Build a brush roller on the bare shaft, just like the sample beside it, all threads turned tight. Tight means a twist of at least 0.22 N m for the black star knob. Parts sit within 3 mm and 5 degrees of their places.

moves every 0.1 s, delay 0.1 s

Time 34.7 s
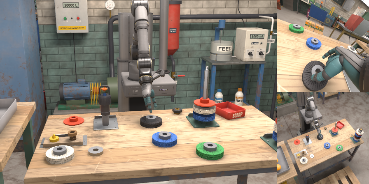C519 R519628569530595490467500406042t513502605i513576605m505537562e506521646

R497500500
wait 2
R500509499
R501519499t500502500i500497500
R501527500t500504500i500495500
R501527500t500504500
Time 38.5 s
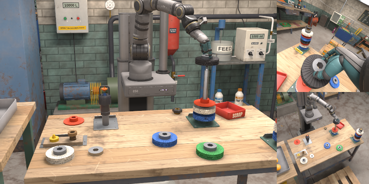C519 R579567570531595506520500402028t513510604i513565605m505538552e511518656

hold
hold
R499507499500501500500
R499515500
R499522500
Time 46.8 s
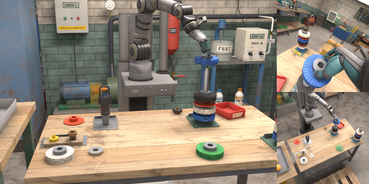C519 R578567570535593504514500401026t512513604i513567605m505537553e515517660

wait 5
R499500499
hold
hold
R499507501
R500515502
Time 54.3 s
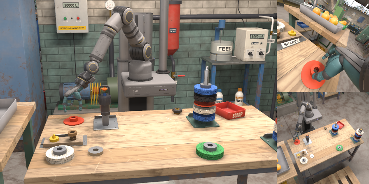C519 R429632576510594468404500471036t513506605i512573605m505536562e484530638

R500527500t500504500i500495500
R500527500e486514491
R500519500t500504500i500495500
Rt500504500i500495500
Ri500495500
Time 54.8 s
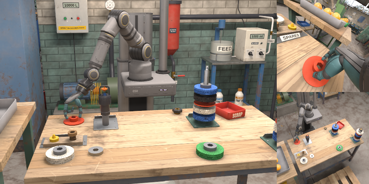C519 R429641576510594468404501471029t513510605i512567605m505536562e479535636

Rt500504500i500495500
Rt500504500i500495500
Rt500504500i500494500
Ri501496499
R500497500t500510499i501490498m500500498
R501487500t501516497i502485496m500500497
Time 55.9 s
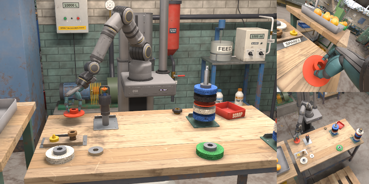C519 R431626576511594469406500467021t512515604i513561605m505536558e489526643

R520433499500487500500
R520434499500487500500m500500498
R520434499500487500500
R521434498500487500500
R524435498501487499500m500501498
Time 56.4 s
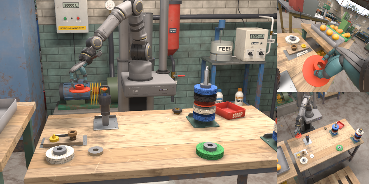C519 R440597575516594471414499449022t513514605i513561605m505537555e499517659

R527437498501486499500
R533441498500485500500
R540446498500484500500
R549453497500484500500
R555461497500484500500
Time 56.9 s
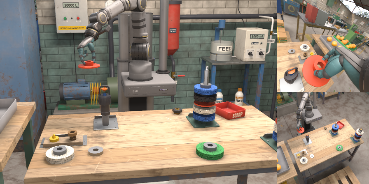C519 R454571575522594475427500432022t513514605i513561605m505538553e503515672

R561470496500485500500
R564479497500485499500
R567488496501486499500
R568494496500486499500
R569498496500486500500
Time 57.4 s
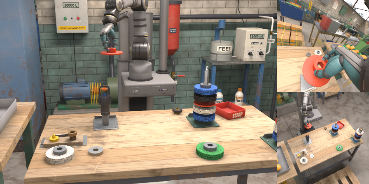C519 R481560574527594481444500417022t513514605i513561605m505538553e505516681

R569500497500486500500
R568500496500487500500
R568500496500487499500
R568500496500487499500
R569501496500487499500
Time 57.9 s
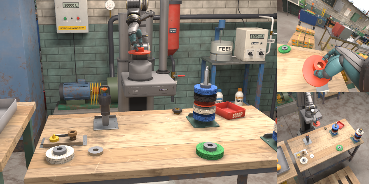C519 R511560573530594487461499408022t513514605i513561605m505538553e506516682

R569503497500487500500
R569505496500487500500
R568507496500487500500
R568509496500486499500
R567511497500486499500
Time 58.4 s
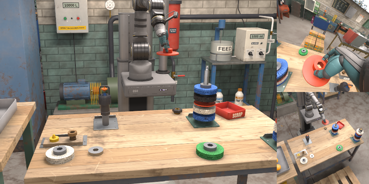C519 R541562572532595493480500402022t513514605i513561605m505538553e508515675

R567513497500486499500
R566516497500487500500
R563517496500488499500
R553516497500490499500
R540512498500492499500
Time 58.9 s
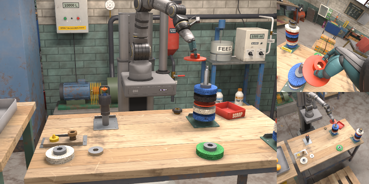C519 R570569571533594500500500400022t513514605i513561605m505538553e512516662

R523507499
hold
R502500499500499500500
R499499499
hold
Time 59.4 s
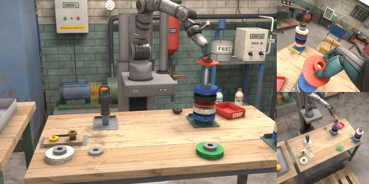C519 R579571570533594502506500400022t513514605i513561605m505538553e514517659

hold
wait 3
R498500500
hold
hold
hold
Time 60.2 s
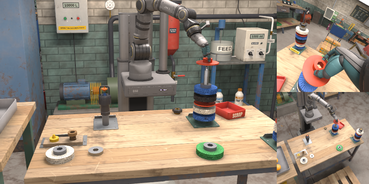C519 R579571570533594502506500400022t513514605i513561605m505538553e514517659

R499506499500501500500
R499512498
R499519498
R499521499
R499524500
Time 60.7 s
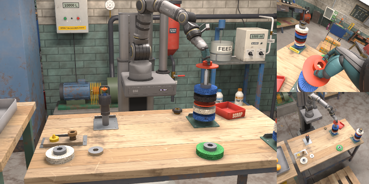C519 R579577570533594502505500400022t513514605i513561605m505538553e514518658

R499527500
R498534499500501496500
R498538499500501493500
R498535500500500491500
R498526500500500493500t501513498i502487498
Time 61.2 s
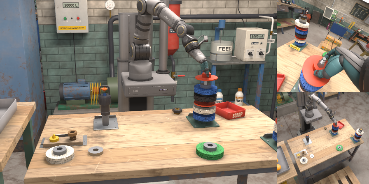C519 R578591570539592501504500400022t513514605i513561605m505538553e515519655

R498514499t500505499i500496499
R499506499500500500500t500499500i500501500
Rt500499500
Rt500498500i500502500
Rt500498500i500502500
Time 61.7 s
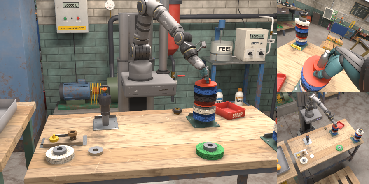C519 R578595570541591501504499400025t513512605i513563605m505538553e515519653

Rt500495500i500506500m500500501
Ri500506500m500499505
Rt500498500i500505500m500500505
R499498500m500500505
R494491500t500495500i500507500m500500505
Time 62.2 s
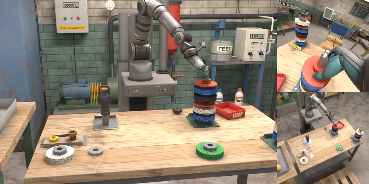C519 R578595570541591501504499400032t513508605i512570605m505537558e515519653

R487483498501501500500t500494500i500507500
R472481491501504501500m500500503
R459487483500508501500
R450502476500511501500m500500501
R447516472500513500500
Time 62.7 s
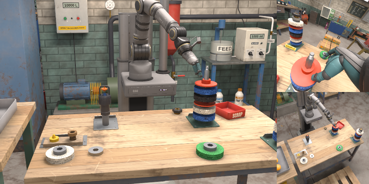C519 R566589565540592498497500400042t513502605i512576605m505537562e512518656

R446524470500513500500
R446526470500514501500
R446525469500514501500
R446524470500514501500
R446522469500514501500
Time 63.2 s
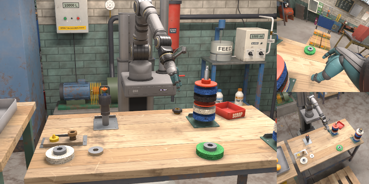C519 R543600552538592491477500403042t513502605i512576605m505537562e510520648

R445522469500514501500
R445521469500514501500
R445521469500514501500
R445520469500514501500
R445519469500514501500
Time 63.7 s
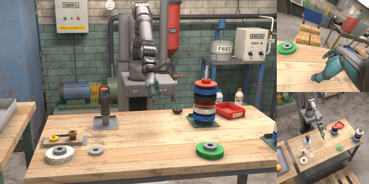C519 R519610538534592484457500410042t513502605i512576605m505537562e507526637

R445519469500514501500
R445520469500514501500
R446520469500513501500
R448519471500513501500
R455516475500511501500
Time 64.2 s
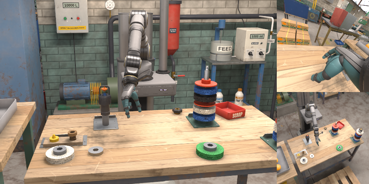C519 R495618525529593478440500420042t513502605i512576605m505537562e503537625

R467512482500509500500
R480507489
hold
hold
hold
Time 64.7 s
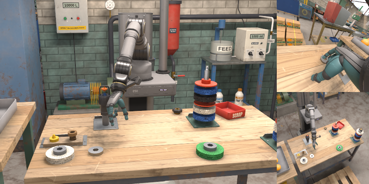C519 R486622520528593476433500425042t513502605i512576605m505537562e501543621

hold
hold
R501499500
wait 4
B502494500
B506482500
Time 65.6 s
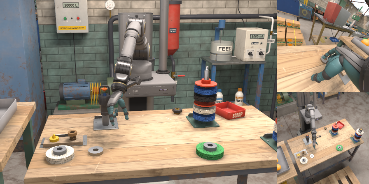C519 R486621519527593476434500425042t513502605i512576605m505537562e501542621

R499500500 B511467500
B515455500
B518446500
B520440500
B521436500
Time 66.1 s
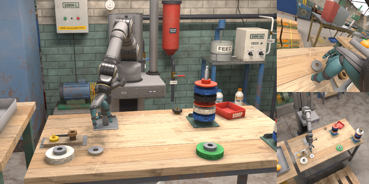C519 R466621509528593476434500425042t513502605i512576605m505537562e480542610

B522435500
B521438500
B519445500
B515455500
B511466500
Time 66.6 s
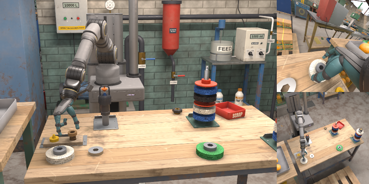C519 R438622495528593476434500425042t513502605i512576605m505537562e453542597

B506479500
hold
hold
hold
R500500500
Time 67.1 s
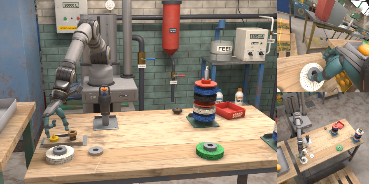C519 R434621493528593476434500425042t513502605i512576605m505537562e448542595

hold
hold
hold
R500509500
R500519500
R500530500
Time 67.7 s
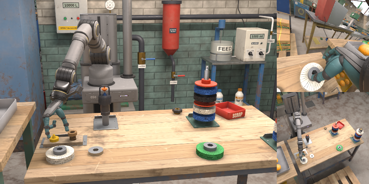C519 R433624493528593476434500425042t513502605i512576605m505537562e448544594

R499534499t499502500i500498500
R499533499t499504500i500495500
R499529499t500504500
R500519500t500504500i500495500
Rt500503500i500495500
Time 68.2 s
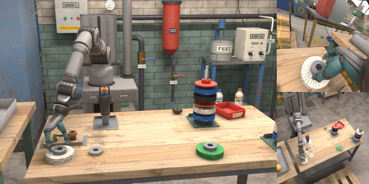C519 R433637493528593476434500425035t512506605i512571605m505537562e448551589

Rt500503500i500495500
Rt500503500i500495500
Rt500504500i500495500
Rt500504500i500499500
R499499500i501496500
R500496500t501510499i501490498m500500498
R500487500t502516498i502483497m500500497
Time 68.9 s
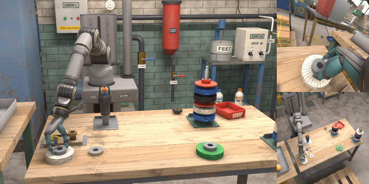C519 R433638493528593476434500425029t512509605i513566606m505537562e449551589

R504476502500499500500
R514464507500498500500t501518498i501483497m500500497
R526457514500496500500i501483497
R539457520500494500500m500500497
R546462525500493500500
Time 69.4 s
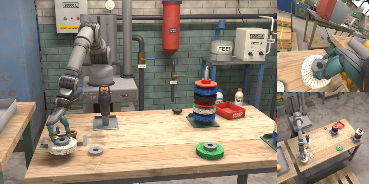C519 R439625496528593476436500423028t513510605i512565605m505537558e452540596

R551467527500492500500
R553469528501492500500m500500498
R553469528501492500500
R553469528501492500500
R552468527500492500500t501517497m500500498
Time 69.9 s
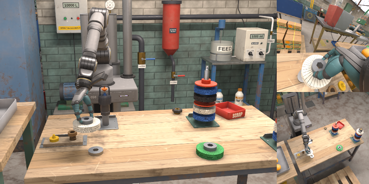C519 R461611508530593480445500417028t512510605i512565605m505537555e461528610

R552468527500492500500
R552468527500492500500
R552469527501492500500
R552470527501492499500
R552470527500492499500
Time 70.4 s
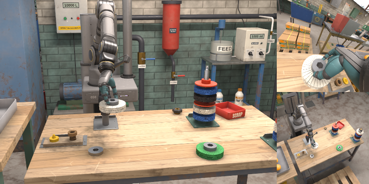C519 R484597520532593483455500411028t512510604i512565605m505537553e466521623

R553470528500491500500
R553470528500491500500
R553470527500492500500
R553471527500492500500
R553471528501492500500
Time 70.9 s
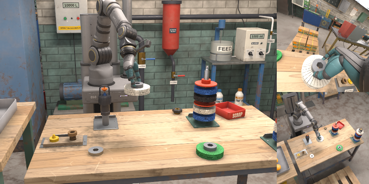C519 R507585532534593488467500406028t512510604i512565605m505537553e466518632

R553472528501492500500
R554472528500492499500
R554473528500492499500
R554474528500492499500
R554475528500492500500
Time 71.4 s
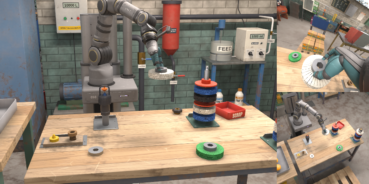C519 R531572545536593492478500402028t512510604i512565605m505537553e468518634

R555478528500491500500
R556482529500491500500
R557488530501491500500
R558493530500492500500
R558499530500492499500
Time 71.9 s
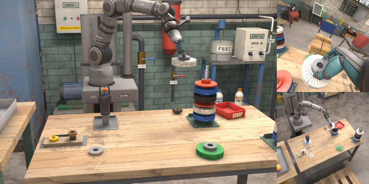C519 R556565558536593497491500400028t513510604i512565605m505537553e477522633

R556504529500492499500
R546507524500493499500t500517498m500501499
R534508518500495500500
R519505510500497499500
hold
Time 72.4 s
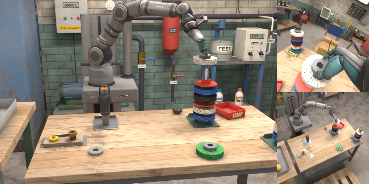C519 R577567569536593500501500400028t512510605i512565605m505538553e488527631

hold
hold
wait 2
R498499499
R497499499
hold
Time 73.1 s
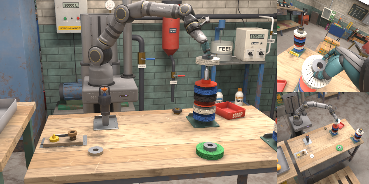C519 R578567569537593501502500400028t512510605i512565605m505538552e488527631

R498499499
hold
hold
R500506500
R501512501
R501519502
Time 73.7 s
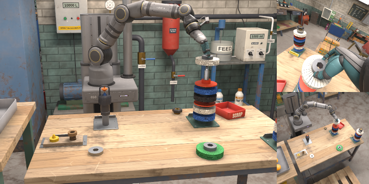C519 R578569569537593501502500400028t512510605i512565605m505538552e488527631

R500521501
R499522500
R499522499
R499522500
R499522500
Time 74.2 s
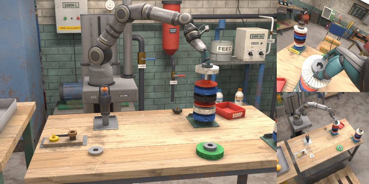C519 R579579570537593501502500400028t511510605i512565605m505538552e489528632

R499520499
R499517499t501513499i502487498
R499511499500500501500t500504500i500496500
R499505500500500503500t500499500i500501500
Rt500499500i500501500
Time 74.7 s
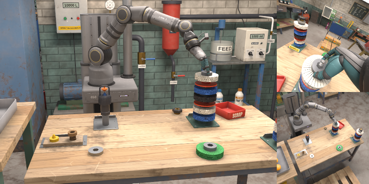C519 R579585570536593501502500400030t511509605i512566606m505538552e490529632

Rt500498500i500502500
Rt500498500i500502500
Rt500495500i500507500m500500502
R499499499t501496500i500507500m500499505
Rt501498500
R498497499t501498500i501504500m500500505
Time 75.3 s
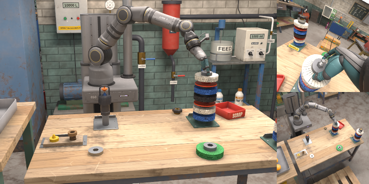C519 R579585570534594501502500400038t512504605i512573606m505537556e490529632

R494489499t501494500i501507500m500500505
R487480498500501500500
R470475494500505500500m500500503
R454478490500509500500
R441488486500513500500
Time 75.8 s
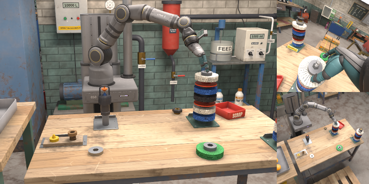C519 R573579569534594500499500400048t513498605i513581606m505537562e484525633

R435500485500516500500
R433508483500517500500
R433512483500517500500
R433512482500517500500
R434513482500517500500
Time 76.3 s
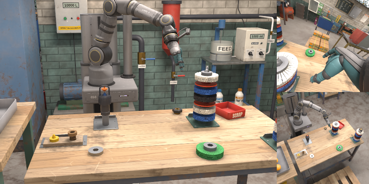C519 R545580562534594491476500403048t513498605i513581606m505537562e470518638

R435515479501518500500
R437518477501518501500
R440521474501518501500
R442523471500518501500
R445526468500518500500
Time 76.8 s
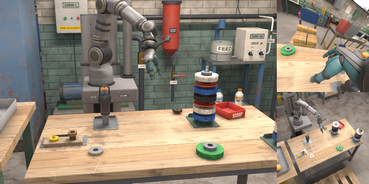C519 R517588552531594483451500413048t513498605i513581606m505537562e464517638

R447529466500518500500
R451532463500518500500
R455534461499518500500
R458536459499518500500
R460538458499517500500
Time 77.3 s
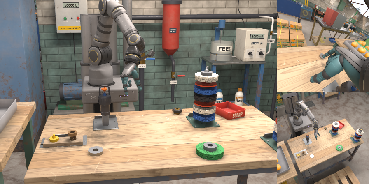C519 R495601536525594475429500429048t513498605i513581606m505537562e472521629

R461539457500517500500
R463539457500517500500
R463539457500517500500
R463539457499517500500
R463538457499517500500
